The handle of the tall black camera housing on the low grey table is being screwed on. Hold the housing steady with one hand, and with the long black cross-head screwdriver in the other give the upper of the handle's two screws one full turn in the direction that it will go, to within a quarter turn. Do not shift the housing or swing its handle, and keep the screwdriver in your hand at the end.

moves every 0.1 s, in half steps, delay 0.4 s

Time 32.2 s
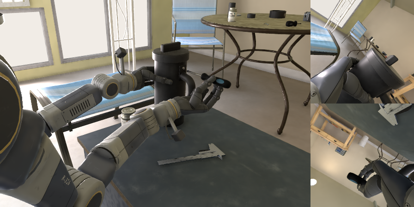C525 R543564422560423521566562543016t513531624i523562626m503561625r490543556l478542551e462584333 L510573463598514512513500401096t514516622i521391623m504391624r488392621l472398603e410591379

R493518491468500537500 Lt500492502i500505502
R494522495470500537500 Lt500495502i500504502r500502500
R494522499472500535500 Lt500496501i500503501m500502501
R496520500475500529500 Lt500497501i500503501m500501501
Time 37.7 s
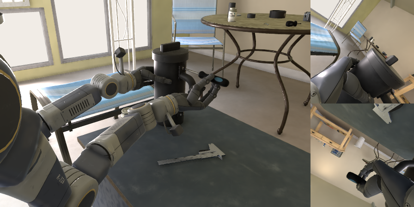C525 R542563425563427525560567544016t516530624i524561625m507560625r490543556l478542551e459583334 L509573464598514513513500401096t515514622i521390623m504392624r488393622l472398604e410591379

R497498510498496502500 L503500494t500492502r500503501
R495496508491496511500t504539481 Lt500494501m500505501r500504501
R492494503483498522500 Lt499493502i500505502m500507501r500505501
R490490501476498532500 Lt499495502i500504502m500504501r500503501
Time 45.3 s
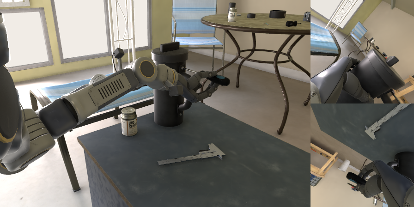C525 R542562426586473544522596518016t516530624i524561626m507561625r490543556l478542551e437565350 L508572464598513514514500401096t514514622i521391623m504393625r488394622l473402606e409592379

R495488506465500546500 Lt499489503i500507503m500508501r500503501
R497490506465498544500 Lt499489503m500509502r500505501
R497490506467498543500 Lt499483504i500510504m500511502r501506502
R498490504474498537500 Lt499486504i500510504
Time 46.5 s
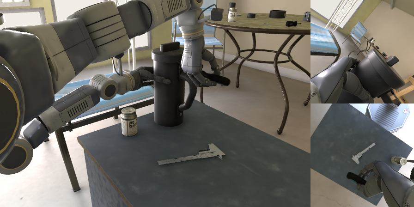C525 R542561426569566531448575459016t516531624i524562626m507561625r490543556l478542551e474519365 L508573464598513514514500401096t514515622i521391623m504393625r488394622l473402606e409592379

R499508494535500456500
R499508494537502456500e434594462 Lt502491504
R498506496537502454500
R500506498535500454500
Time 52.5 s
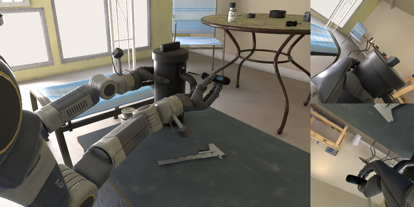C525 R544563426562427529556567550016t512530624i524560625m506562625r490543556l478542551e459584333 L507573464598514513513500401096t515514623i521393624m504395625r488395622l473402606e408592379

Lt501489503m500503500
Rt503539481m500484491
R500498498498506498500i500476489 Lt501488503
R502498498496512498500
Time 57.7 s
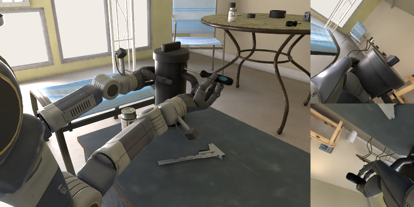C525 R545563426559426532551565557015t516529624i527560625m503559625r490543556l478542551e461586330 L510573464598514513513500401096t515520620i521389622m504390623r488389620l472394601e410592380

R500498498 Ll499498499
R502498498500502500500
R506498503498502500500
R509500507498502500500
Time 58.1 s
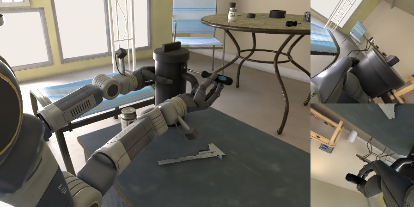C525 R545563426559426532551565557016t514530624i526560625m508561625r490543556l478542551e461586330 L510573464598514513513500401096t515517621i521390622m504390623r488389619l472393600e410592380

R505500507498502500500t507539481
R497498506
hold
hold
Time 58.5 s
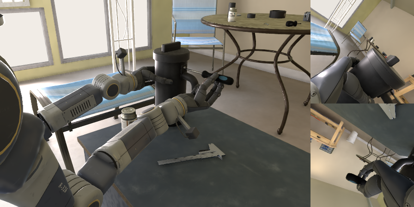C525 R546563427559426533551566555016t514530624i525560625m506561625r490543556l478542551e462585331 L510573464598514513513500401096t515516621i521390622m504390623r488389619l472392600e410592380

R498498498502500500500
R498498496504498500500
R498498498
R496498500
hold
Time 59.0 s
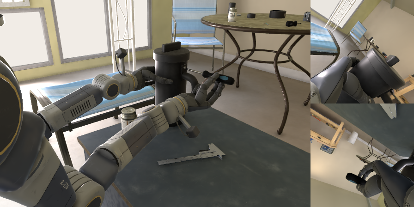C525 R546563428560426532552566555016t515530624i525560625m506561625r490543556l478542551e462584332 L510573464598514513513500401096t515516621i521390622m504390623r488389619l472392600e410592380

hold
hold
R498498500500502500500 Lt500498501r500504502l500503502
R498498500498502500500 Lt500491503i500504502m500503501
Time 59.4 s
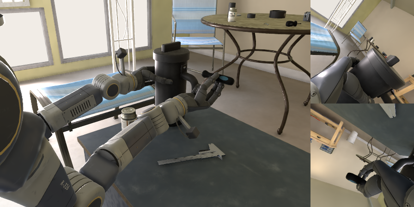C525 R546563428559426532551565556016t516530624i525561625m506561625r490543556l478542551e462585332 L510573464598514513513500401096t515516621i521390622m504390623r488389619l472392600e410592380

Lt500498502i500502502m500503502
R498496502 Lt500493502i500503501m500502500r500503501l500503502
Ri495479491 Lt500481503i500510502m500505500
Lt500475504i500512503m500506500
R496498500 Lt500480503i500510503r500504501
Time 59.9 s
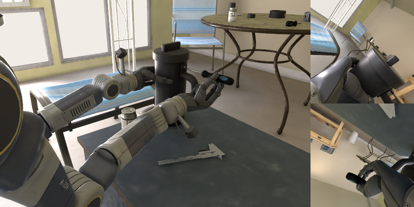C525 R546563428560426532552566555016t516530624i525561625m506560625r490543556l478542551e462584332 L510573464598514513513500401096t515514622i521391622m504391624r488392621l472394601e410592380

Lt500478503i499513503m500508501r500506502
Lt500482503i499511503m500506501r500504501
R495498506 L502498496t500492502i500506502m500504501r500503501
R493496509498498500500 L505498494t500496501i500504502m500503501
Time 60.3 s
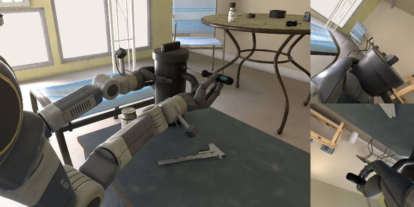C525 R546563428560426532552566555016t515530624i522561625m506561625r490543556l478542551e462584333 L510573464598514513513500401096t515511623i521391622m504391623r488392621l472397603e410592380

R491494507489498509500 Lt500499500i500503501m500502501r500503501
R487492505482498520500 Lt499500499i500503501
R488492503482498520500 L503498492t499502499i500503501m500502500r500503501
R490492503484498518500 Lt499502499i500502501
R492492501484498518500 Lt500496501i500507502m500504501r500505501
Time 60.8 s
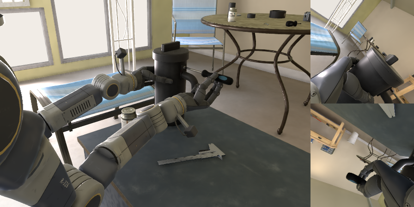C525 R546563429560427532552566554016t515530624i522561625m506561625r490543556l478542551e462584333 L510573464598514513514500401096t515511623i521390622m504390623r488391621l472397603e410592380

R492494501484498516500i498477490 Lt500483503i500512503m500506501r500506501
R492496501486498517500e440420554 Lt501471504i500517504m500509501r500507502
R492496499484500520500e457428543 Lt501470504i500517505m500510502r500506502
R494496497481500522500t502539481i492480491e479448530 Li500518505m500511502
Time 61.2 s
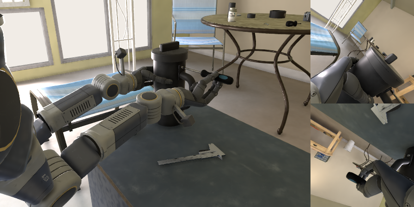C525 R545563429570441540542579544016t517531624i522562626m506560625r490543556l478542551e449579340 L510573464598514513514500401096t515514621i521389621m504390623r488391621l472397603e410592379

R494496499479498522500 Lr500508502
R494494499479500524500 L500498496t501472503i499517504m500510501
R494490501472500531500i496477490 Lt501480503i500513504m500507501r500505501
R494488501465500540500 Lt500489502i500509503m500505501r500504501
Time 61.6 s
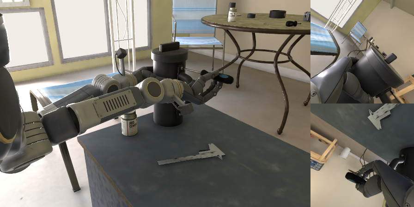C525 R544563429575453546532587537015t518530624i529560626m507560625r490543556l478542551e436564350 L510573464598514513513500401096t515512622i521391621m504391623r488391621l472397603e410592379

R494488501463500544500 Lt500495501i500507503m500504501r500504501
R494490499461500544500t501539482i492480492 L500498496t499498500i500506502m500504501r500503501
R496490500461498546500 Lt499500500i500505502m500503501
R496488502461500546500 L498498496t500500499
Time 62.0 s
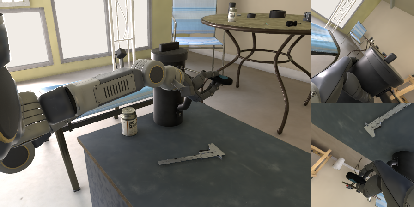C525 R544563429582475552516596522016t517531624i524562626m506561625r490543556l478542551e435555355 L509573464598514513513500401096t515511623i521390622m504390623r488391621l472397603e410592379

R496486504461500544500i492478491 Lt500500499i500503501m500502500
R498486504463500540500 Lt501495501i500507502m500503500r500504501
R498488502470500535500t503537482i494477489 Lt500486504i500512504m500506501r500505502
R498492502477500530500 Lt501474505i499518505m500510502r500507502
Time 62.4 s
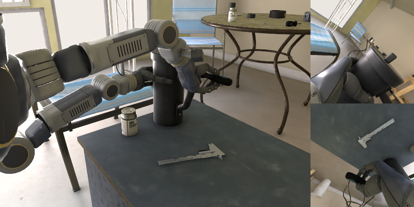C525 R543563429582522553480598490016t518530624i528561626m507560625r490543556l478542551e444536364 L509573464598514513513500401096t515513622i521389621m504389623r488391621l472397603e410592379

R496492500483500522500i498475489m499479489 L503498494t501464503i499522505m500512502r500508502
R498494496 L500498496t500467503i499521505r500509502
R501498494502500500500 Lt500470503i500520505
R501502490511500489500t504539481i491483492m500481489 L498498500t501474504i500516505m500509502r500506502
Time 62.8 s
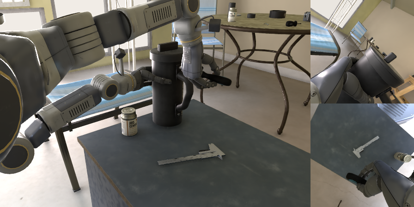C525 R543562429571557542454582466016t515532624i521562626m506562626r490543556l478542551e465521367 L509573464598514513514500401096t515513622i521390621m504390623r488391621l472397603e409592379

R501504488518500480500t507541481i491487494m500482490 L498498500498500500500t501483503i500511503m500506501r500505501
R499506490525500471500t508542480i492486493 Lt501489502i500508503m500505501r500504501
R499508494532500463500i494483492m494481490 Lt501495501i500506502m500503501
R499506494537500458500 Lt501498501i499505502m500503501r500503501
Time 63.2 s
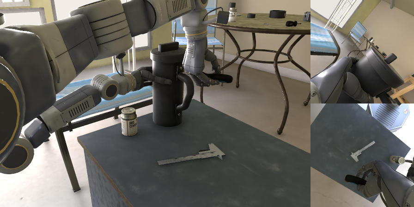C525 R543562428565566538447575460015t514529624i530557625m505561625r490543556l478542551e475517365 L509573464598514513513500401096t514512622i521391622m504391624r487392621l472397603e409592379

R501506494539502456500 Lt501499500i499505502m500502501
R500508496539502456500 Lt501499500i499503501m500502500
R500508498537500458500 L500498498t502496501m500501500
R502506498539500458500 Lt502492502i500505502m500502500r500503501
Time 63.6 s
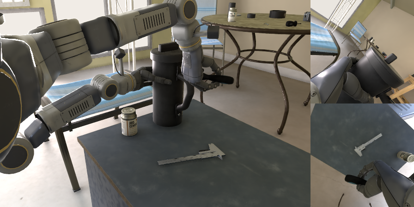C525 R544563428576542549465591477016t515529624i524559625m510560624r490543556l478542551e453527367 L509573464598514513513500401096t514513622i521390622m504390624r488391621l472397603e409592379

R502506498539500456500 Lt502486504i500509503m500504501
R502506498537500458500 Lt502481504i500512503m500506501r500505501
R506506499535502462500 Li499511503
R506506501532500467500 Lr500504501l500501501
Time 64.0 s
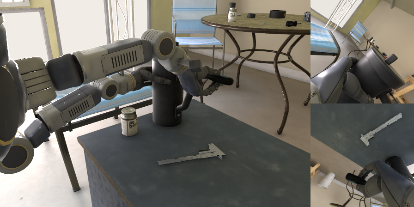C525 R544563428584500555496600505016t515529624i523560625m508560624r490543556l478542551e437544361 L509573464598514513513500401096t514515621i521391622m504391624r488392621l472397603e409592379

R497504508525496471500
R495502508523498474500 Li499511503m500506501
R502498502523500476500 Lt502489503i500507503m500504501r500503501
R506500499523500474500 Lt502493502i500506502m500503501
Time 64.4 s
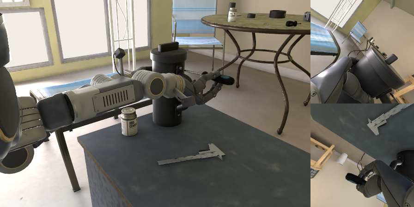C525 R546563427578460548527591531016t516529624i523560625m508560624r490543556l478542551e433558353 L509573464598514513513500401096t514514622i521392622m504392624r488393621l472397603e409592379

R504500498521500476500 Lt502495502i500505502
R502500498514500485500 Lt502496501i499505501m500502500
R500498498505500494500 Lt502496501i499503501m500501500r500502501
Lt502491502i499504501m500501500
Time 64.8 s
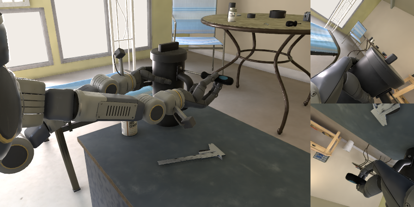C525 R545564428567437540543576548016t516529624i523560625m508560624r490543556l478542551e436550358 L509573464598514513513500401096t515514622i521391622m504391624r488392621l472398604e409592379

Lt502487504i500507503m500503501r500503501
Lt502482504i500511503m500506501r500505501
R500496496 Lt502481504
R505492491 Lt502482504r500504501
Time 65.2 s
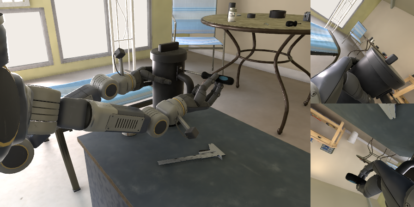C525 R545564428559426532552566555016t516529624i523560625m508560624r490543556l478542551e441553358 L509573464598514513513500401096t515515622i521392622m504391624r488393622l472398604e409592379

R510488485 Lt502483504i499509503
R512486481 Lt502488503i499507503m500503501r500503501
R510488483 Lt502491502i499505502
R507492489 Lt502494502i500505502m500502501r500503501
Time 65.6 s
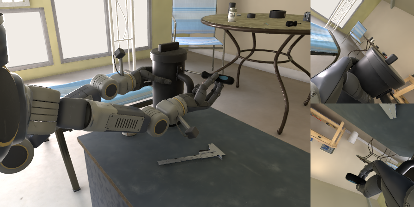C525 R546563427559426533552566555016t516529624i523560625m508560624r490543556l478542551e441553358 L509573464598514513513500401096t515514622i521392622m504392624r488393622l472398604e409592379

R503494494 Lt502496501i500505501
Lt501497501i500504501m499502500r500502500
Lt501497501i500503501
R500498498 Li500502501m500501500
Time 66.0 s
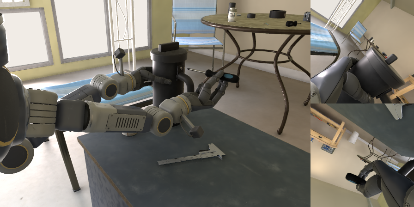C525 R548561424559426533552566555016t516529624i523560625m508560624r490543556l478542551e440554357 L509573464598514513513500401096t515514622i521391622m504391625r488392622l472398604e409592379

Lt501492502i500504501m500502500
R496498496502504500500 Lt501486504i500507503m500503501
R487498490502510500500 Lt501484504i499508503m500504501
R477500487502514500500 Lt501482504i499510503m500505501r500503501
R477502489502514502500 Lt502484504i499510503
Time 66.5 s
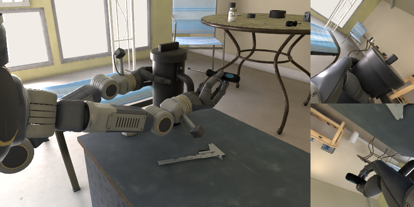C525 R548560424559426533552566555016t516529624i523560625m508560624r490543556l478542551e440555357 L509573464598514513513500401096t515516621i521391622m504391624r488393621l472398604e409592379

R487502492500508502500 Lt502486503i500508502m500504500
Lt502487503i500507502
Lt502487503m500503500
Lt501492502i500506502
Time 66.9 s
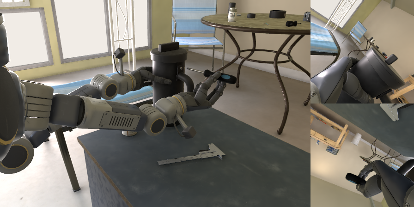C525 R546561422561426528555565552016t516529624i523560625m508560624r490543556l478542551e438551358 L509573464598514513513500401096t515514622i521391623m504392625r488392621l472398604e409592379

Lt501494502i500505502m500503501r500503501
R502498500498498502500 Lt501496502i500504502m500502501r500502501
R504498502493494507500 Lt501497501i500503501
R506496505488490515500 Lt501496501m500501500
R509494507486486519500 Lt501493502i499504501
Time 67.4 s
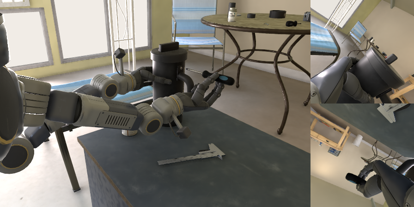C525 R544561422563427526556566550016t516529624i523560625m508560624r490543556l478542551e436549359 L509573464598514513513500401096t515514622i521391622m504391624r488392621l472398604e409592379

R511494507486484519500e495548475 Lt501491503i499505502m500502500r500502500
R509496505488488517500e504564466 Lt501487504i499507503m500504501r500503501
R506496497493496509500e509548475 Lt501483504i500509503
Lt502485504i500509503
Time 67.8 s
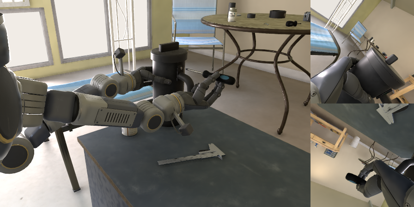C525 R545561423565430531552570549016t516529624i523560625m508560624r490543556l478542551e434549358 L509573464598514513513500401096t515516622i521391623m504391625r488392622l472398604e409592379

Lt502487503i500508502m500503500
Lt501489503i500506502
Lt501490503
Re505514492 Lt501488503
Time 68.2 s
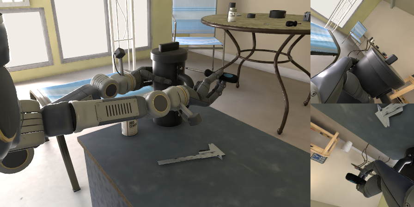C525 R547561424569443544538581545016t516529624i523560625m508560624r490543556l478542551e434560352 L509573464598514513513500401096t515515622i521391623m504392625r488393622l472398604e409592379

R500496498e510530483 Lt501487503i500507502
Re514534479
hold
Lt501493502i500505501m500502500
R498498500t507541479i497482492m497481491 Lt501495502i500504502
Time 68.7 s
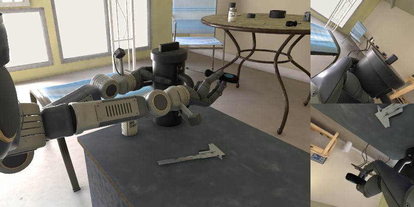C525 R547561424569443544538581545016t516529624i523560625m508560624r490543556l478542551e435561351 L509573464598514513513500401096t515515622i521391623m504392624r488393622l472398604e409592379

Lt501496501i500503501m500502500
R498498498 Lt501496501m500501500r500502500
Rt503540480i497479491m499484492 Lt501492503i499504502m500501501
R500498496500500502500 Lt501487503i499506502m500503501r500503500
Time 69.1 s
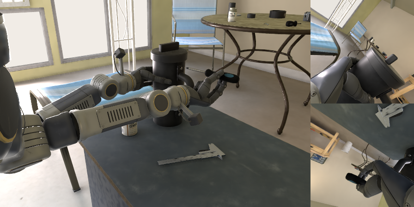C525 R547561424570443543538581545016t516529624i523560625m508560624r490543556l478542551e436566349 L509573464598514513513500401096t515514622i521391622m504391624r488392622l472398604e409592379

R496498496495504506500t500539481i497477491m500486493e512528481 Lt501481504i499510503m500505501r500503501
R493498491491508511500 Lt501485504i500509503m500504501r500502501
R489496491488510515500 Lt501489503i500506502
R485496490488510515500t499538481i499475489e487488507 Lt501492502i500505501m500502500r500503501
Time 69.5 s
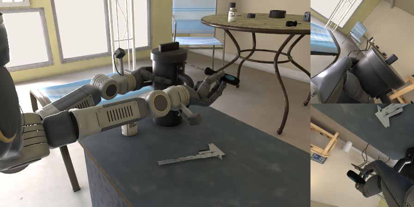C525 R547561424570443543538581545015t521531624i523563626m505559625r490543556l478542551e436565349 L509573464598514513513500401096t515515622i521391622m504391624r488393621l472398604e409592379

R489500493498510504500e494498499 Lt501494502i500504501m500501500
R492502497509508491500t498537482i497477491m500484492 Lt501495501i500503501
R496502500516506484500t503539481i492487495m499480489 Lt501496501i500502501r500502500
R496504500518506480500t507539481i493490497m499478489 Lt500492502i500504501
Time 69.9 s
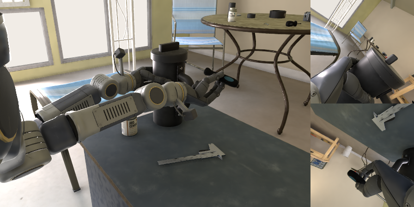C525 R546561423575449543535585540015t520532624i521563626m505559625r490543556l478542551e436568347 L509573464598514513513500401096t515514622i521391623m504392624r488392621l472398604e409592379

R494506501519504478500t509539481i494487495m499478489 Lt500487504i500508503m500504501r500503501
R492508501519504478500i496482493m502481491 Lt500483504i500510503m500505501
R492506499518504482500i496480491m506488494 Lt501481504
R494502499516502484500 Lt501484504i500509503r500504501
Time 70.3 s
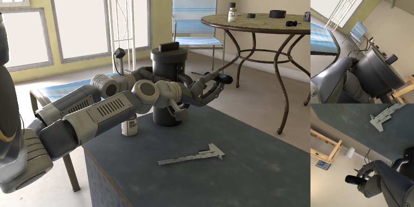C525 R544561422576447536539583539015t512531624i528559625m506563626r490543556l478542551e439574342 L509573464598514513513500401096t515515622i521391622m504391624r488392621l472398604e409592379

R496500500509500489500t503539481i495481492m500482491 Lt501485504i500508503
Rm499480490 Lt500488503i500507502m500503500
Lt500491502i500505502m500502500r500503501
hold
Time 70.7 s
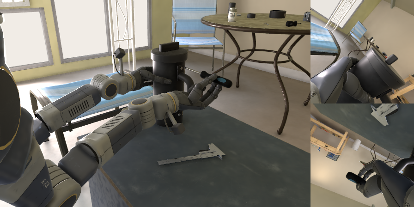C525 R543562422568431525553570547016t517530624i526561626m505561625r490543556l478542551e452583334 L509573464598514513513500401096t515514622i521392623m504392624r488392622l472398604e409592379

Rm497479489 Lt500488503i500506502m500503501
R496500504502500496500 Lt500492503i500506502m500502501
R491504507505500491500 Lt501494502i500505502
R491504507507500491500 Lt501495501i500503501m500501500r500502501
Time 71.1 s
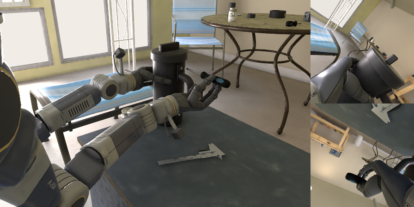C525 R542563422564427523557565550016t516531624i526561626m508562626r490543556l478542551e455584333 L509573464598514513513500401096t515515622i521391623m504392624r488393622l472398604e409592379

R493502505507500493500 Lt501493502
R493498505505500494500 Li500504501
R495498506 Lt500490503i500505502m500502500r500503500
Lt500486503i500507502m500503500
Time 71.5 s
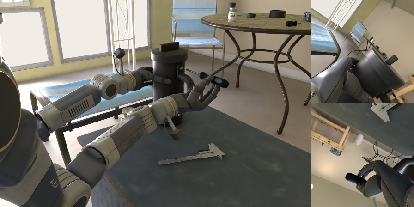C525 R541563423562424521559563551016t516531624i526561625m509562626r490543556l478542551e457584333 L509573464598514513513499401096t515516622i521391623m504391625r488393622l472398604e409592379

R498498500t505538481m496478488
Lr500503501
Lt500489503r500503501
Lt500495502i500505502m500503501r500503501
